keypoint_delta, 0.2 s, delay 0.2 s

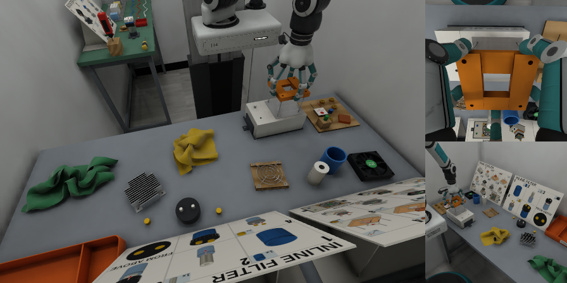R 237 412 586, -1 100 -1, 76 0 -65, 110, tips 0 -64 147, 59 -20 147, 36 49 147, -38 51 147, -57 -18 147. Base. Camera 578, -4 76 64, 100 6 0

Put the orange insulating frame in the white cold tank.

R500506500512500489489500509t499506500i488509499m488487499r512486498l517508498 B500500500
